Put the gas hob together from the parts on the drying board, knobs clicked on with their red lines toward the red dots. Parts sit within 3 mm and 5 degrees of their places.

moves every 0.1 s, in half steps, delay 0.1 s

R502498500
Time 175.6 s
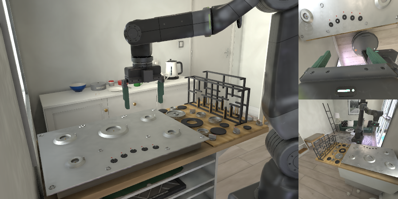C517 R490557428500600500591500541110e574476396

B504503500
B515510500
B528519500
R495504507 B537526501
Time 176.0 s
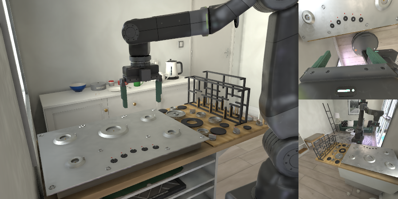C517 R489556429500600500591500541110e572476397

B539528501
B535525500
B525518500
B512509500
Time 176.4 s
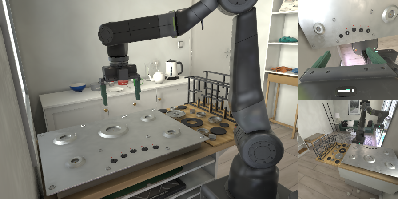C517 R469557441500600500591500541110e555476407

hold
hold
hold
hold
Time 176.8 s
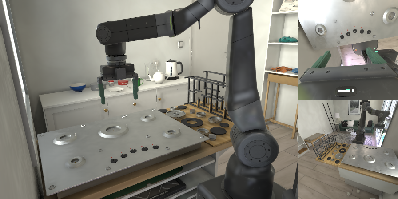C517 R468556441500600500591500541110e552476409

hold
hold
hold
R514508524
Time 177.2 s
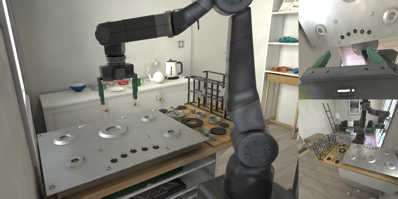C517 R468557441500600500591500541110e551476409

R528518548
R539526571500498500500
R545528582
R548532588500498500500
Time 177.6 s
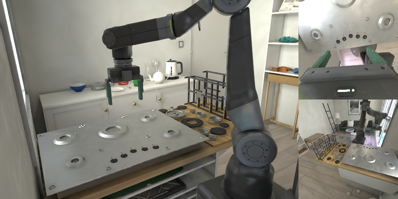C517 R473561453500600500591500542110e552476411

R548532590
R548532590500498500500
R548532588
R548532588502498500500
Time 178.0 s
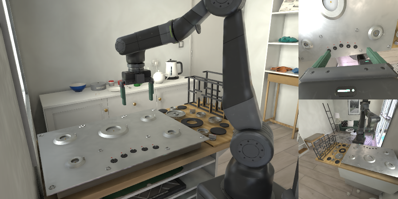C517 R483568473500600499590501543110e550477417

R548532590502496500500
R546532590
R546532588
R547534586502498500500
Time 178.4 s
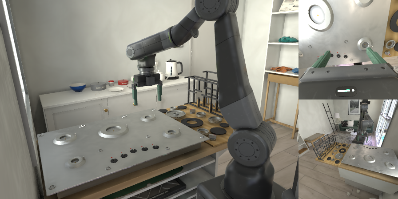C517 R493576493500600499590500545110e547479426

R548532588
R548532588502498500500
R548532588500498500500
R547532586500498500500
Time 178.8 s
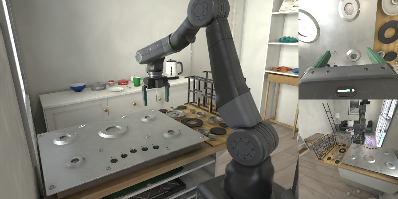C517 R504584512500600500589500546110e544483438

R547532586502498500500
R547532586502498500500
R546532588502498500500
R546532588502498500500
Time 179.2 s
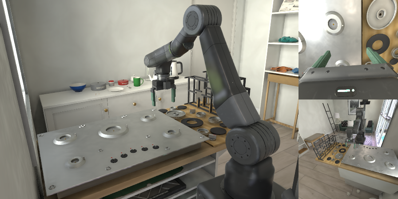C517 R514591532500600499588500547110e543490453

R547532586
R547532586500498500500
R545534584500498500460
R543538583502498500460
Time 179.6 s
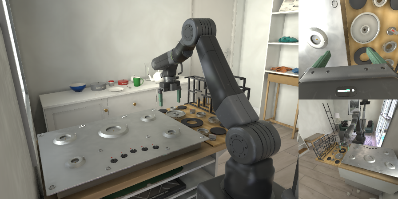C517 R524598552500600499587500549110e543500469

R542536577502498500460
R534530562502500500460
R523522543502500500474
R511510521
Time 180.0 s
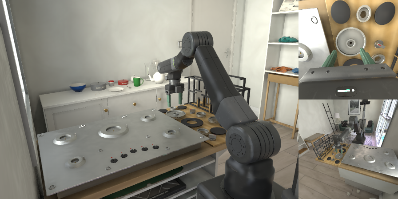C517 R532606568500600499587500549070e545511482

hold
hold
hold
hold
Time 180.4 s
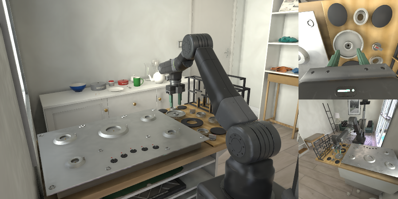C517 R532607569500600500587500550050e545514484

hold
hold
R501496496
hold
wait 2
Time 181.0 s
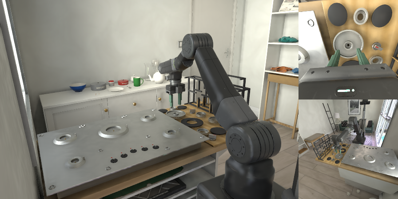C517 R532607569500600500587500550050e545513484

R502518498
R502536498500500502500
R502546498
R502546498
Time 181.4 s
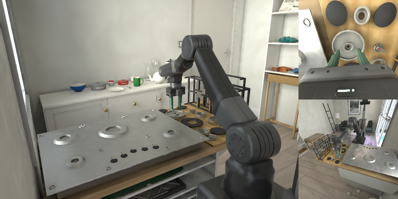C517 R533612569500600500587500550050e545515485

R502542498
R502532498
R500518498
hold
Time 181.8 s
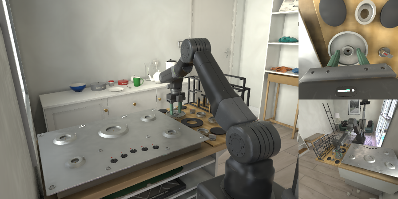C517 R533621569500600500587500550050e545518488

R500498498
R502498498500500500475
hold
hold
hold
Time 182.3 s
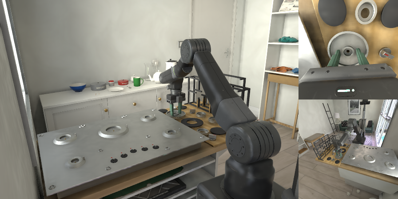C517 R533621569499600500587501550038e545519488

hold
hold
R500470498
R498440498
R488418490
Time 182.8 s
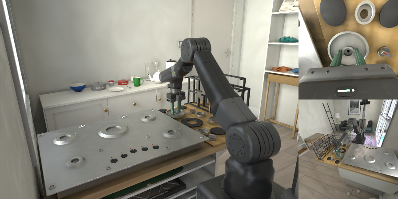C517 R533617569499600500587501550037e545518487

R474412478
R452432461
R431460446
R420484437
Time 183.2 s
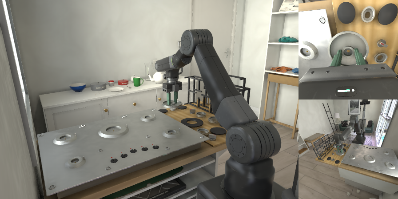C517 R525602563500600500587500550037e544509480

R417492436
R419498435
R419498435
R417498434
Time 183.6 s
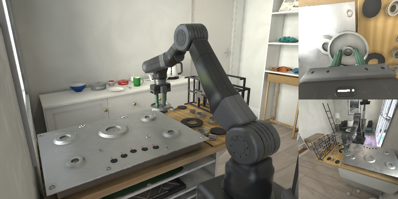C517 R507601549500600500587500550037e536504470

R417496436
R419498435
R419498435
R419496435
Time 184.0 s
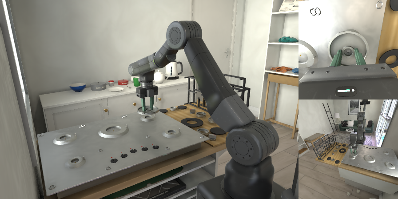C517 R488601535500600500587500550037e529502462

R419496435
R419496435
R419498435
R420498437
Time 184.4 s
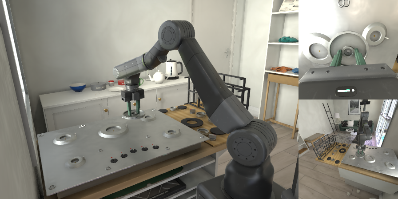C517 R470601520500600500587500550037e521501454

R420498437
R422500439
R429506444
R454520461
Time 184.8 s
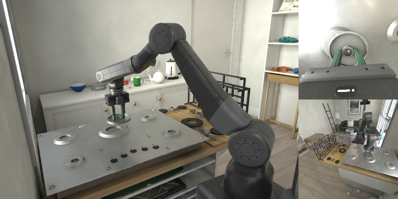C517 R452601507500600500587500550037e513503448

R479530481
R497522494
R502506498
hold
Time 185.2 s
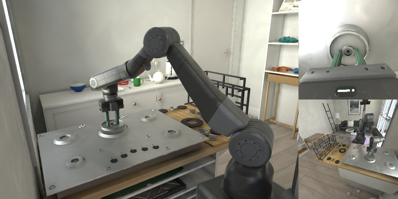C517 R447607503500600500587500550037e508506446

hold
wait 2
R504496501
hold
hold
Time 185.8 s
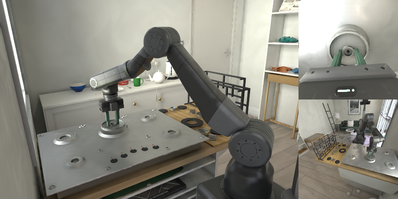C517 R447607503500600500587500550037e508506446

R504496499
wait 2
R502506498
R502516498
R502520498
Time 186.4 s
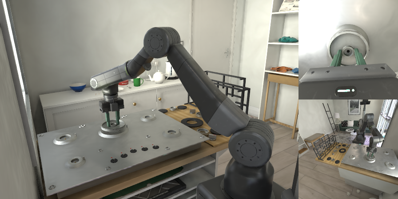C517 R448608503499600500587501550037e508506446

R504516499500502498500
R504508499
R502500498500500500500
hold
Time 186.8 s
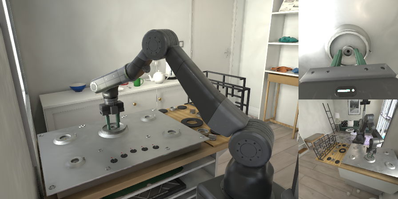C517 R448611503500600500587500549037e507508447

hold
R504498499500500500511
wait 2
R502498500
hold
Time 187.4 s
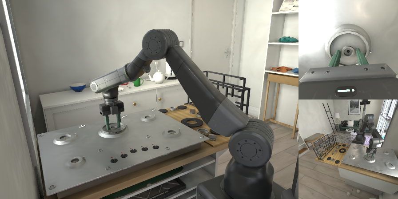C517 R448611503500600500587500549048e507508447

hold
R504494499
R508472501
R519452503
R553462514
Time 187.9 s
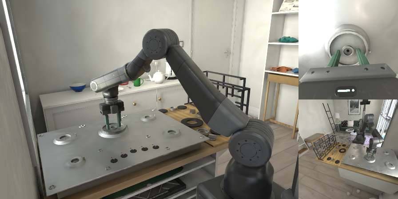C517 R448609503500600500587500549048e508507447

R589484527
R606496532
R608498530
R606498531
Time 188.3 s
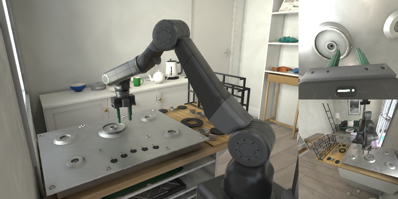C517 R464604509500600500587500549048e518500448

R606498531
R606498531
R606498531
R606498531
